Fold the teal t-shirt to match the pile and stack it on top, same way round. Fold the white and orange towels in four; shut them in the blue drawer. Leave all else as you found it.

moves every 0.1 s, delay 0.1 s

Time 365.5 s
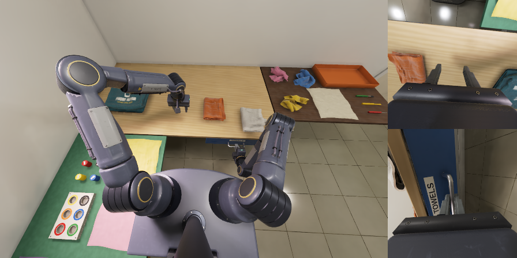C561 R580719341504550587498587450010e599623326 L486656371500599514400500504054e433558320 E503560

R498499486
R498499486
R498499484
R498499484
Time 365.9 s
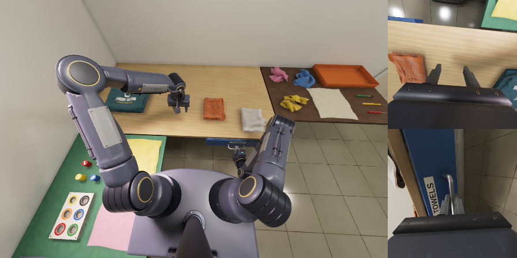C561 R580719338504550587498587450010e601625325 L486656371500599514400500504054e433558320 E503560

R498499483
R498499483
R498499483
R498499482
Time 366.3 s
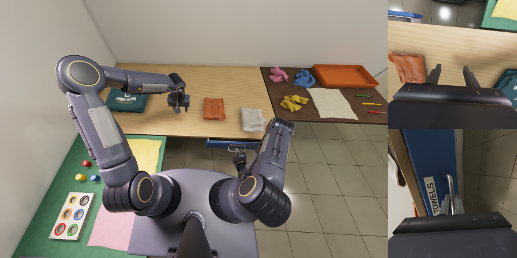C561 R580719333504550587498587450010e601628324 L486656371500599514400500504054e433558320 E503560

R498499481
R498499480
R498499480
R498499479
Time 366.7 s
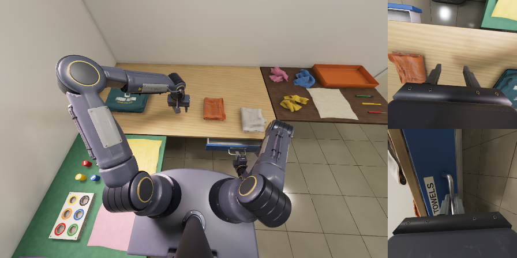C561 R580719327504550587498587450010e602632323 L486656371500599514400500504054e433558320 E503560

R497499479
R497499478
R497499477e512512487
R497499476e520511481
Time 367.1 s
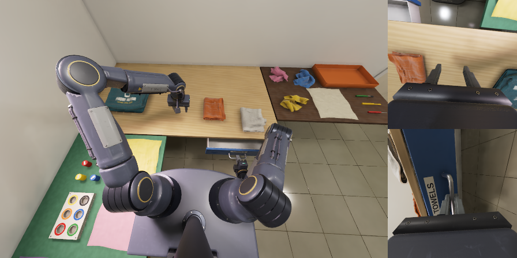C561 R580719320504550587498587450010e603636321 L486656371500599514400500504054e433558320 E503560

R497499476e522511477
R497499476e521511476
R497499475e521511475
R497499474e520512473
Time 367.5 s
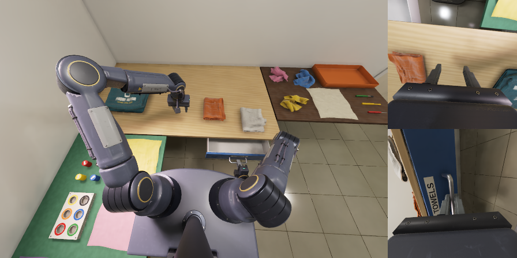C561 R579719313504550587499587450010e611640313 L486656371500599514400500504054e433558320 E503560

R497499474e519512471
R497499473e518511470
R497499472e517511469 L499499499
R497499472e516510468
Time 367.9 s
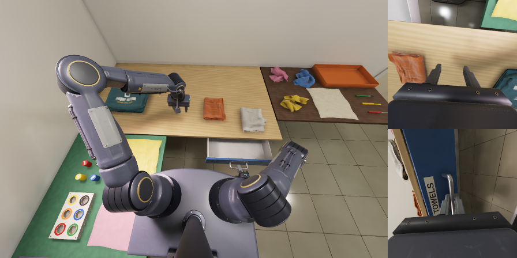C561 R579719304504550587499587450010e619645302 L486656371500599514400500504054e433558320 E503560

R497499472e516509467
R497499473e514508467
R497499481e508506478
Re503503489
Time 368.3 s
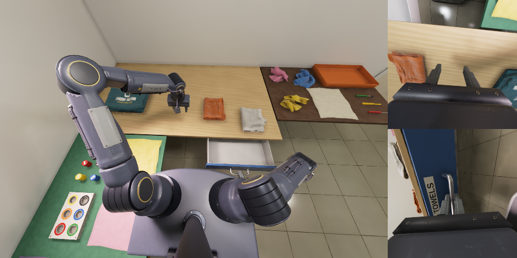C561 R578719295504550587498587450010e625648289 L486656371500599514400500504054e433558320 E503560

hold
hold
R498499492e503502492
R497499488e505503486
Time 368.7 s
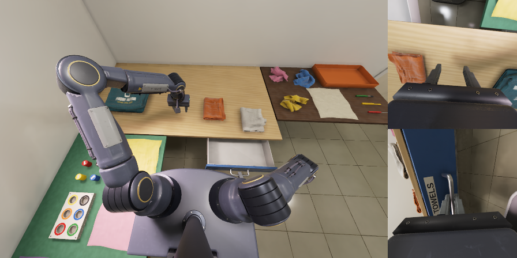C561 R578719294504550587498587450010e626649287 L486656371500599514400500504054e433558320 E503560

R497499485e506503482
R497499484e506503481
R497499485e505502481
R497499486e505502483
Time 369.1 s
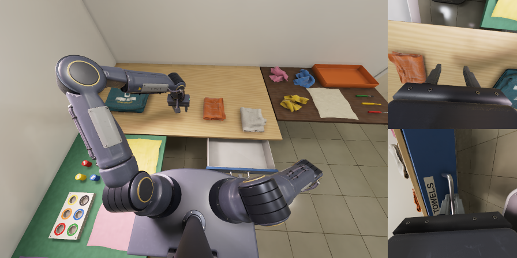C561 R578718290504550587498587450010e628649281 L486656371500599514400500504054e433558320 E503560

Re503501488
R498499493
hold
hold
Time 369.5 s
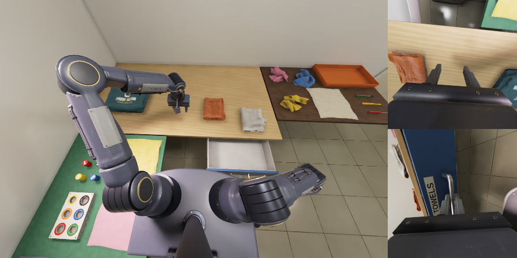C561 R578719288504550587498587450010e629649277 L486656371500599514400500504054e433558320 E503560

R498499492e502501492
R497499488e504501486
R497499485e504501482
R497499485e504501481
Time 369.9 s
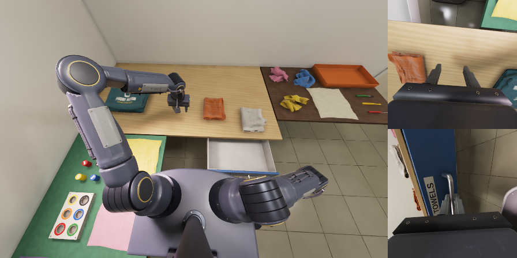C561 R578719286504550587498587450010e630649274 L486656371500599514400500504054e433558320 E503560

R497499486e504500481
R497499486e504500482
Re502500487
R498499493
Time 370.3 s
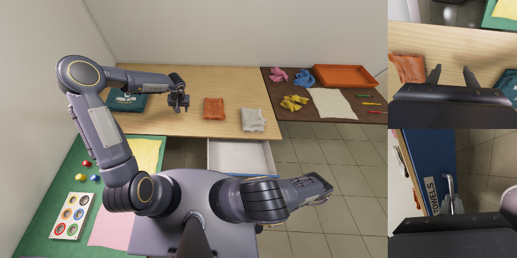C561 R578719282504550587498587450010e632649268 L486656371500599514400500504054e433558320 E503560

hold
hold
R498499492e501500492
R497499488e502500485
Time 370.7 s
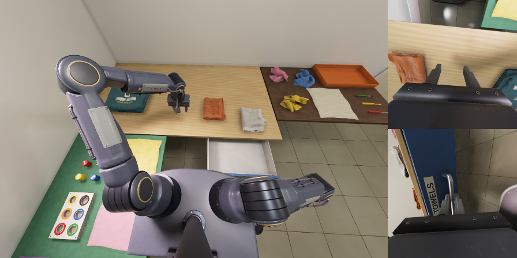C561 R578719281504550587498587450010e632649265 L486656371500599514400500504054e433558320 E503560

R497499485e502499481
R497499485e502499480
R497499485e502499480
R497499486e502499482
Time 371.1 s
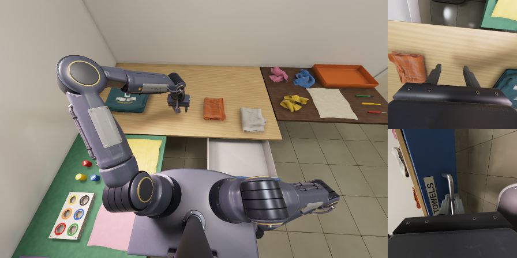C561 R578719277504550587498587450010e633648259 L486656371500599514400500504054e433558320 E503560

Re501499488
hold
hold
R498499495
R498499497499500501524
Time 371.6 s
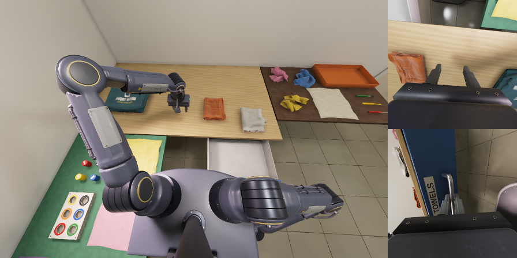C561 R578718276504550587498587450010e633648256 L486656371500599514400500504054e433558320 E503560

hold
hold
R498499497
hold
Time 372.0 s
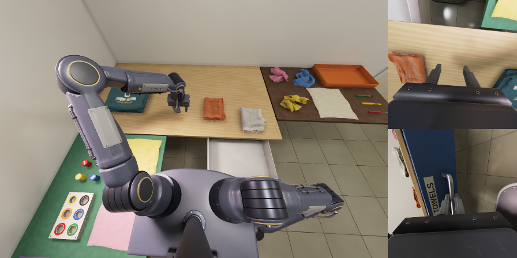C561 R578718276504550586498586450018e634648257 L486656371500599514400500504054e433558320 E503560

hold
hold
R500499498
R500497496
R500495493
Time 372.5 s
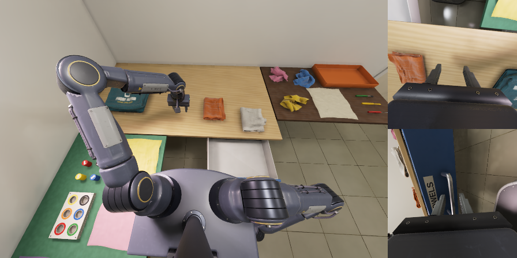C561 R578718276503550586497586450034e634648257 L486656372500599514400500504054e433558321 E503560

R499493490
R499492486e502494483
R500491483e503490474
R500489480e503489476
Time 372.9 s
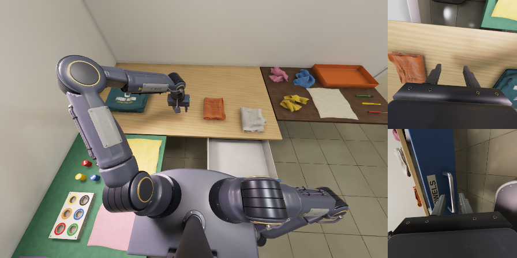C561 R577716271504551586497586450034e634646253 L486656371500599514400500504054e433558320 E503560

R500488480e501493483
R500492487e500496491
R500497495e499500497
hold
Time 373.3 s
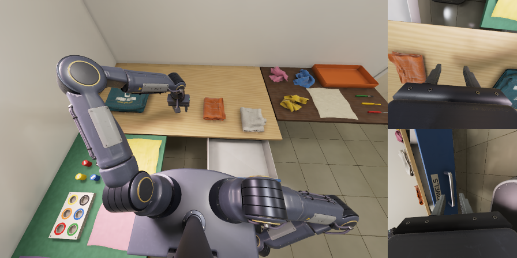C561 R578712265504551586497586450034e635643246 L486656372500599514400500504054e433558321 E503560

hold
hold
R504491499497501501500
R509483499495503503503
R511480499493503504500
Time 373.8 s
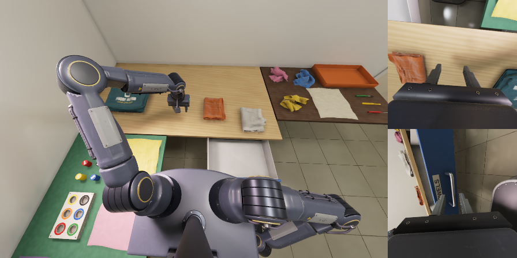C561 R579710265504553585496585447034e636642246 L486656372500599514400500504054e433558321 E503560

R510481499493503504504
R510481499493503504500
R510481499493503504500
R511482499493503504500
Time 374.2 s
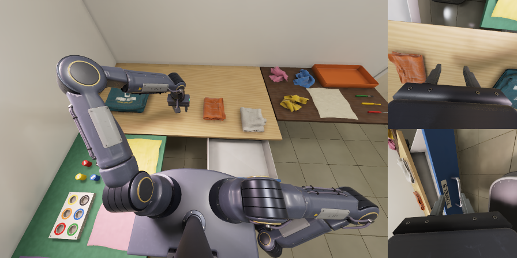C561 R583702265504561579489579439038e640630251 L486656372500599514400500504054e433558321 E503560

R511482499493503504500
R510483498494503504500
R510484499494504505504
R510485502493506506500e498469525
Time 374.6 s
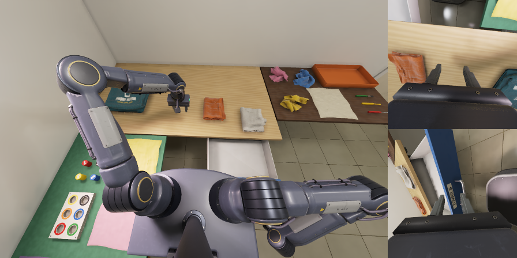C561 R589694264504570571480570432038e642613260 L486656372500599514400500504054e433558321 E503560

R511485507492508507506
R512486514493509507500
R513487519493509507508
R513487525492510507500
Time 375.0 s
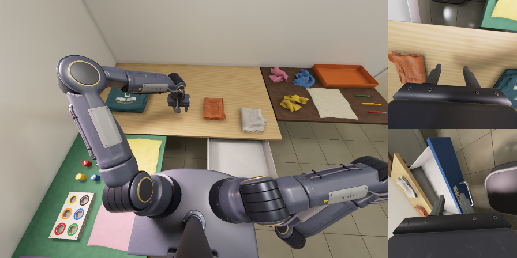C561 R593689269504577564467561428038e640601270 L486656372500599514400500504054e433558321 E503560

R512487529492510507510
R511487532492510508500
R510488533493510508500
R508489533493510507500
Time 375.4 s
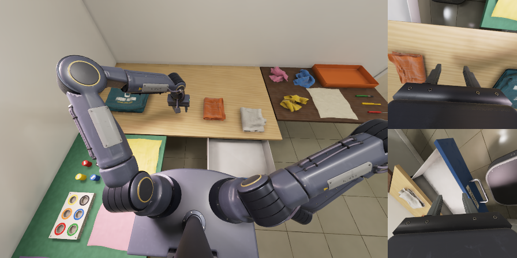C561 R598684281503584554451548428048e627577287 L486656371500599514400500504054e433558320 E503560

R505489533493510507504
R502490531493510506500
R501491531493511505500
R500491533493512505500
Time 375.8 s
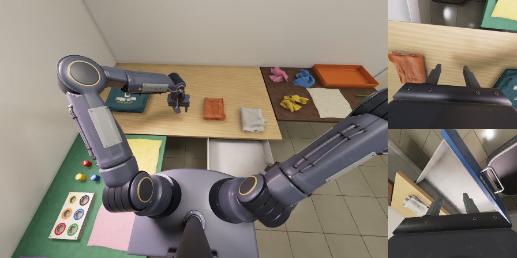C561 R600680295502589545436536432052e609556292 L486656371500599514400500504054e433558320 E503560

R498491534494512505500
R497491534494511504500
R497492535494511504504
R497492537494512504500
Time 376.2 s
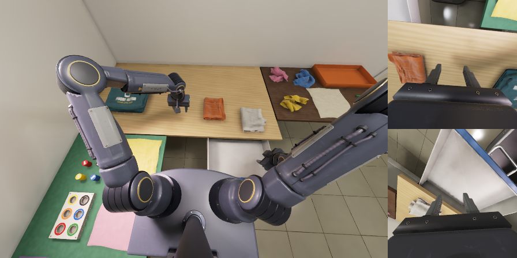C561 R600677309503593536424526440052e596545289 L486656371500599514400500504054e433558320 E503560

R497493537494512505505
R496494538494511505500
R497495537494511504500
R497497535494511504500
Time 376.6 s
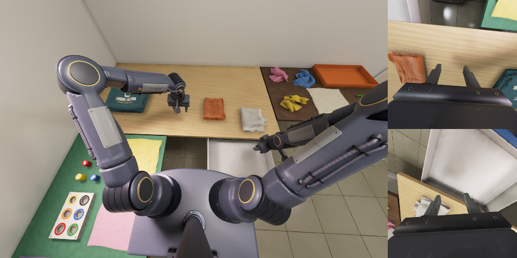C561 R598674327502597526412514454057e595543287 L486656371500599514400500504054e433558320 E503560

R497497535494511504500
R497498536495511502503
R497499536496511500500
R497500535496510499500
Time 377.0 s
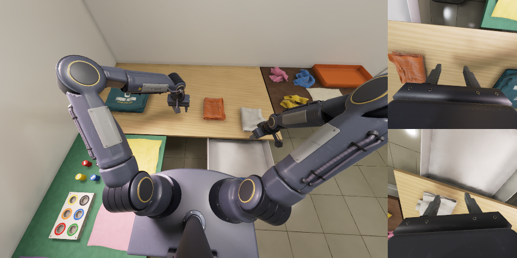C561 R597674340502598518406508466060e596546291 L486656371500599514400500504054e433558320 E503560

R498500534496510498500
R498500535496510498500
R498500534496510498500
R498500535497510498500e493517524
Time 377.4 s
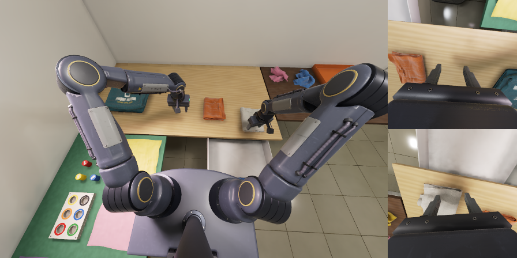C561 R596674357507599511402509481060e591552304 L486656371500599514400500504054e433558320 E503560

R498501535497510498500e493519525
R498502535496510499500e491521526
R498502535496510499503e489523527
R499503535496510498500
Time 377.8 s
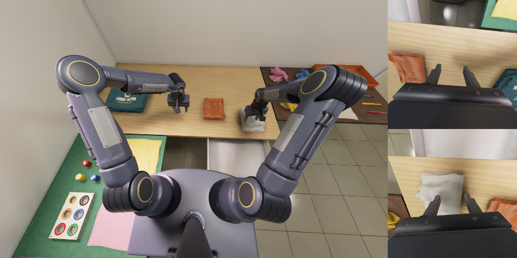C561 R595675370510599504401510494060e588558312 L486656371500599514400500504054e433558320 E503560

R498503533497510498500
R498503521498507499500
hold
hold
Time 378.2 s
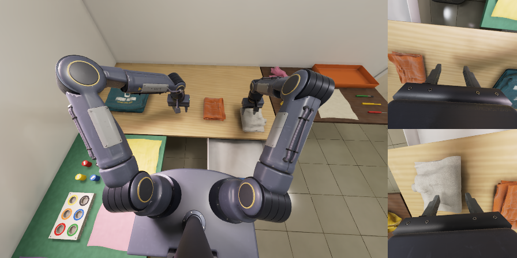C561 R595676381512599499401512505063e584567321 L486656371500599514400500504054e433558320 E503560

hold
hold
hold
R501508500
R501518501
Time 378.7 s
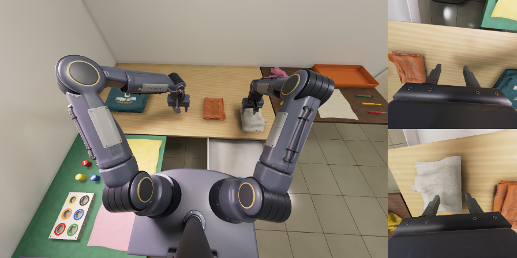C561 R595676381512599499401512505063e584567321 L486656371501599514400500504054e433558320 E503560

R501523501
R501521501
R500518499
R500515499
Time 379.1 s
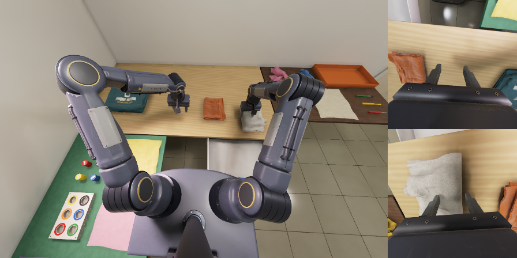C561 R595686381512599499401512505063e584574325 L486656371500599514400500504054e433558320 E503560

R500513499
R500513499
R499511500
R499510500
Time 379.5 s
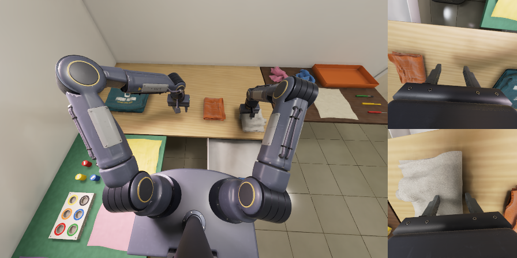C561 R595691381512599499401512505063e584577326 L486656371500599514400500504054e433558320 E503560

R500508499
R500507498
R500504499
hold
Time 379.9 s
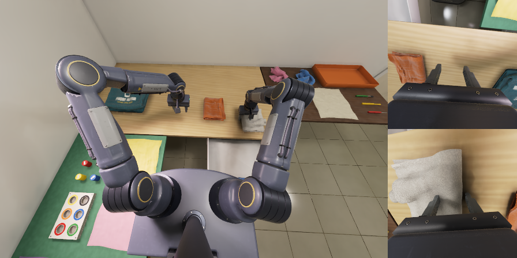C561 R595694382512599499401512505063e584579328 L486656371501599514400500504054e433558320 E503560

hold
R501502499500500500495
R502502499500500500491
R503502498
R503502498500500501491
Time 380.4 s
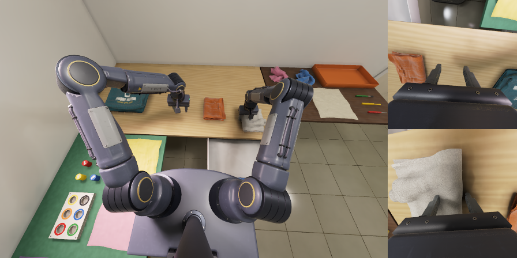C561 R596694382513599499401513505059e584579328 L486656371501599514400500504054e433558320 E503560

R502502498
R502502498500500501495
R502502498
R502503498500500501496
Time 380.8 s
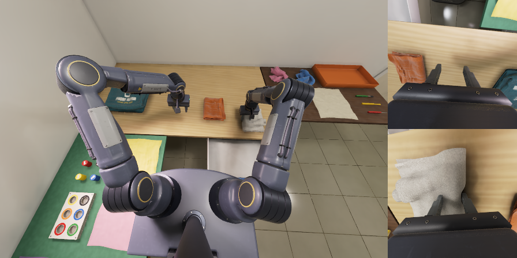C561 R597694382513599499401513505046e585579328 L486656371501599514400500504054e433558320 E503560

hold
R502503498500500501495
R503503498
R502503498500500501496
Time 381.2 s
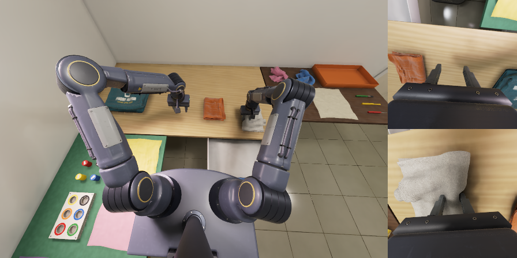C561 R598694382513599500401513505037e585580328 L486656371501599514400500504054e433558320 E503560

R503503498
R502503498499500501496
R503503498
R502504498500500501495
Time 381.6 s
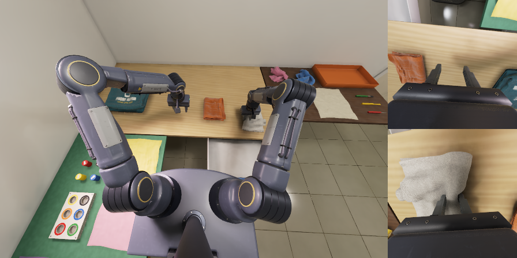C561 R599694382513599499401513505030e586580327 L486656371501599514400500504054e434558320 E503560

R503504498
R502504498500499501495
R503504498
R502504498500500500490
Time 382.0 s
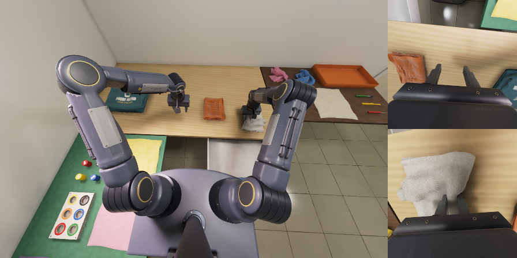C561 R600694382512599499401512504024e587580327 L486656371501599514400500504054e434558320 E503560

R503504498500500500490
R502504498500500501491
R503504498
R502505498500500500491
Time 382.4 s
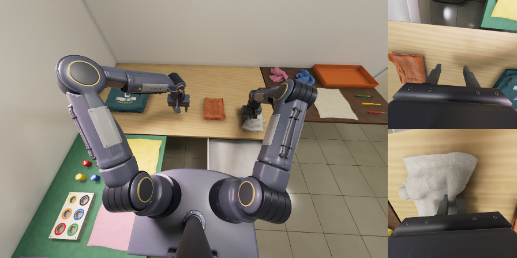C561 R601694382512599500401512504018e587580327 L486656371501599514400500504054e434558320 E503560

R502505498499500500491
R501505498499500500492
hold
R501504498
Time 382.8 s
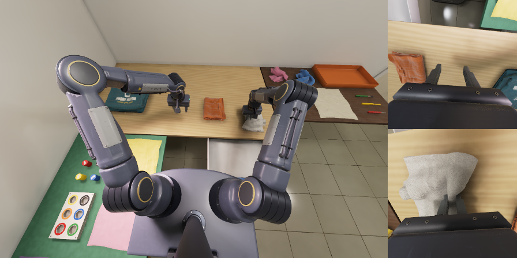C561 R601694382512599499401512504017e587580327 L486656371501599514400500504054e434558320 E503560

R503502498500500501500
R504498498500500502500
R507493497500500503500
R509487497500500503500
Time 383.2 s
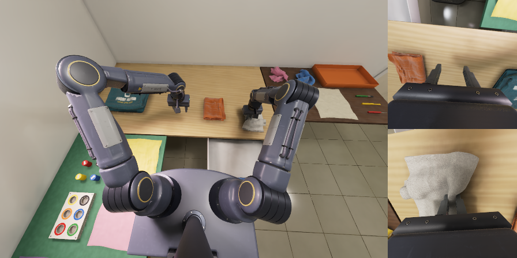C561 R601693382511599499401511504016e588580326 L486656371501599514400500504054e434558320 E503560

R511481497
R510477498501500502500
R509477498501500503500
R510477498500501503500
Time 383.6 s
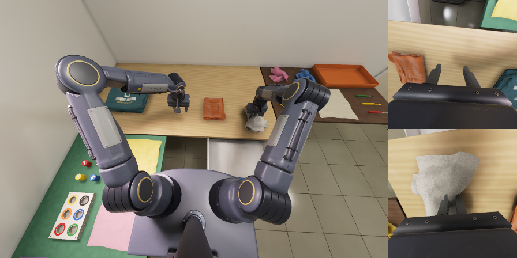C561 R605687381508600499400508504015e592576323 L486656371501599514400500504054e433558320 E503560

R509478499
R508479498500500501500
R508479497500500502500
R508479497
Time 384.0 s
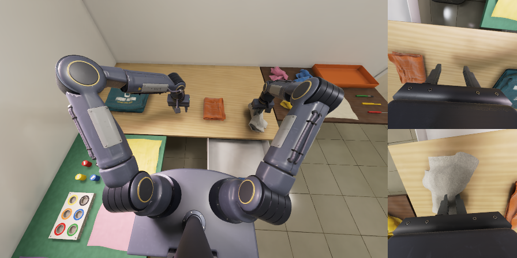C561 R609678381505600500400505504015e595572319 L486656371500599514400500504054e433558320 E503560

R508477497500500502500
R507478496
R508477496500500501500
R508477496500500501500
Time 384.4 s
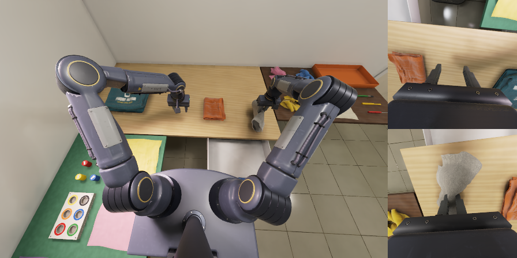C561 R613669379502600500400502504015e597568315 L486656371500599514400500504054e433558320 E503560

R508476496500500502500
R507477495
R504485496500500501500
hold
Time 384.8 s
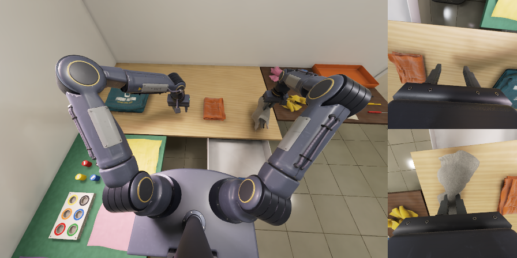C561 R616659378500600499400500504015e598564311 L486656371500599514400500504054e433558320 E503560

hold
hold
hold
hold
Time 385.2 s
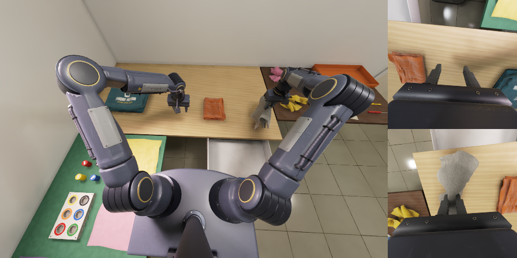C561 R617659378500600499400500504015e598564311 L486656371500599514400500504054e433558320 E503560

hold
hold
hold
hold
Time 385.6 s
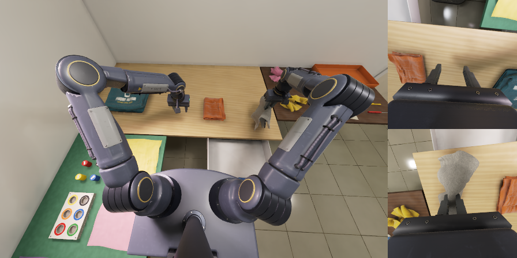C561 R617659378500600499400500504015e598564311 L486656371500599514400500504054e433558320 E503560

hold
hold
hold
hold
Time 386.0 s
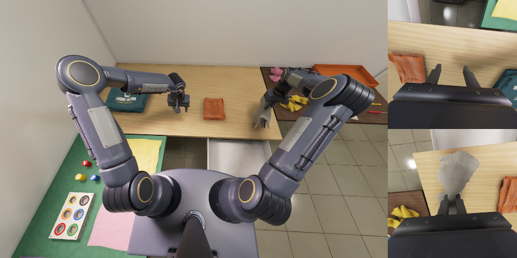C561 R616659378500600499400500504015e598564311 L486656371500599514400500504054e433558320 E503560

hold
hold
hold
hold
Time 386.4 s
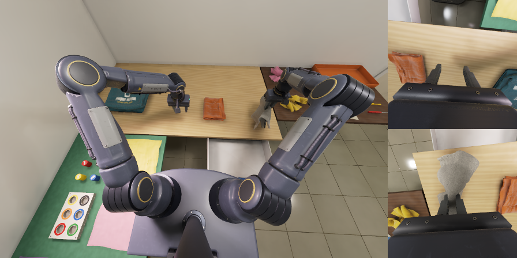C561 R616659378500600499400500504015e598564311 L486656371500599514400500504054e433558320 E503560

hold
hold
hold
R496496491
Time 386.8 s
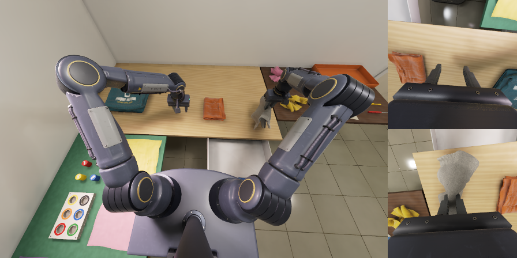C561 R616659378500600499400500504015e598564311 L486656371500599514400500504054e433558320 E503560

R492493483
R490492478
R491493478
R492495478
